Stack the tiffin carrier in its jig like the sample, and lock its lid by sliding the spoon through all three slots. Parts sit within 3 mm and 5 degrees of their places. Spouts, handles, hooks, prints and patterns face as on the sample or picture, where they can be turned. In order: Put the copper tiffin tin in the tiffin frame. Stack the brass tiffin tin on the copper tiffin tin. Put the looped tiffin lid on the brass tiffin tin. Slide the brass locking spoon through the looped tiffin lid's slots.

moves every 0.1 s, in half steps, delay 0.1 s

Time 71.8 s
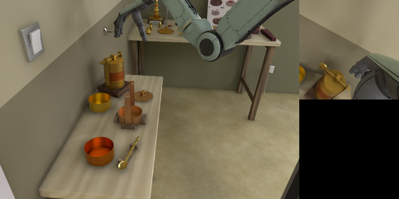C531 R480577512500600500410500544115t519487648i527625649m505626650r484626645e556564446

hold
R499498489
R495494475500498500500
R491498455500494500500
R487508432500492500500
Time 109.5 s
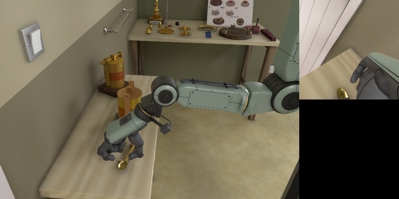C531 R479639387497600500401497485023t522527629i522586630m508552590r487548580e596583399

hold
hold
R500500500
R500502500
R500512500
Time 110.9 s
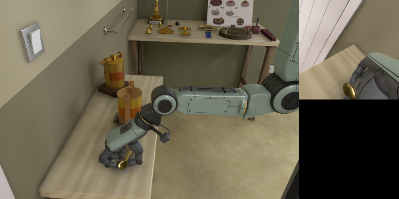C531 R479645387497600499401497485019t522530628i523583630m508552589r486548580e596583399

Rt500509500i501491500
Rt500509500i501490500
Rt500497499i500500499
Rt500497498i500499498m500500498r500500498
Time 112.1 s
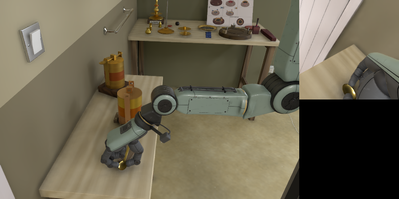C531 R479645387497600499401497485009t522536628i524574630m508553581r487549573e596583399

R500494500t500505498m500501497r500501497
R500494500500504500500m500501497r500501497
R500494500500512500500
R500488500500522500500
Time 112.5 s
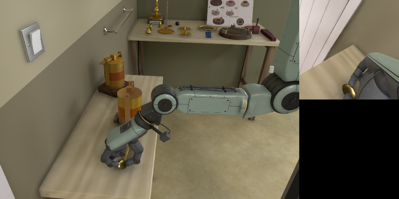C531 R479644387497600499401497488009t522536629i524574630m508554577r487551569e596583399

R497482499500528500500
R495478498502532499500
R492480498502534499500
R489482497500536500500
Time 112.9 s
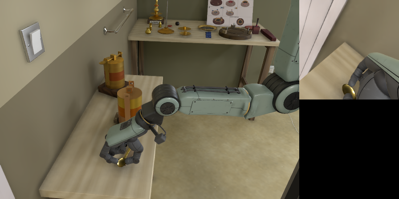C531 R478640387497600500401497510009t522536629i524574630m508554577r487551568e595583400

R487484498500536500500
R485486497500536500500
R483490498502536499500
R480492497502536499500
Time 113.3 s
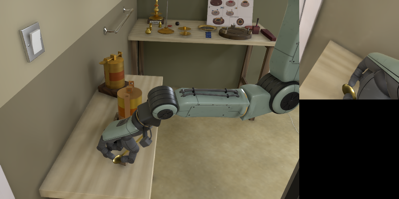C531 R475637386497600501407497538009t522536629i524574630m508554577r487551568e589583398

R479494495500536500500
R477496495500536500500
R474498494500536500500
R474502494499536498500
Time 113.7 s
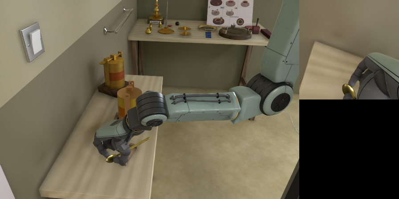C531 R470636386497600501422497562009t522536629i524574630m508554577r487551568e579582395

R472504495501536497500
R473502497502534499500
R475502496500534500500
R477504495500534500500
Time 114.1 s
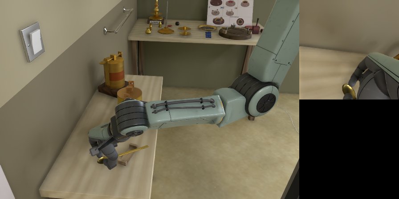C531 R464637385498600502442497581009t522536629i524574630m508554577r487551568e566579390

R477504496500532500500
R480506497500530500500
R485506497502528499500
R490504499502520499500
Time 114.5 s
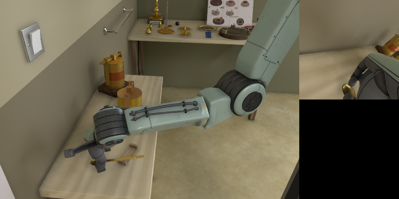C531 R460638384499600502464497593009t522536629i524574630m508554577r487551568e555574385

R495504498500512500500
R497502499500506500500
R500500500
hold
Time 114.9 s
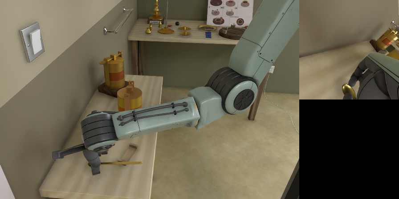C531 R459639384499600503472497596009t522536629i524574630m508554577r487551568e552573384

hold
R501510502499500498500
R502524504
R502530504
R502532504
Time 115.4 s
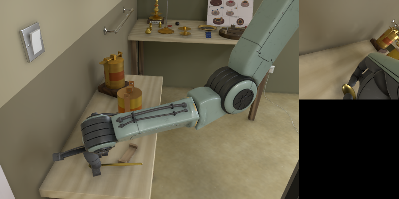C531 R459643384500600503472497596009t522536629i524574630m508554577r487551568e551572384

R499526503
R501516502
R500506500
hold
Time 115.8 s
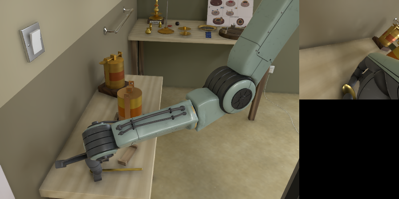C531 R459648384500600503472497596009t522536629i524574630m508554577r487551568e551572384

hold
R500502500t500502499i500497499
Rt499500500i500499500
Rt500499500i500501500
